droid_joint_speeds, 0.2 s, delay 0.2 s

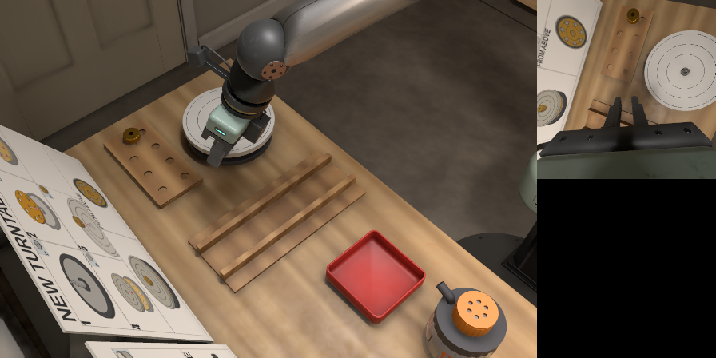R joints 48 37 19 80 -20 45 -135, 573 -402 917, 25 -23 -94, -91 -39 -14, 18. Torso joints 420. Base. Camera 894 94 1622, -39 -46 -80, -76 65 0

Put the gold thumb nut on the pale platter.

[-0.30, 0.70, 0.02, -1.31, 0.00, 1.14, -0.27, 0.84, 0.000, 0.000, 0.000, 0.00]
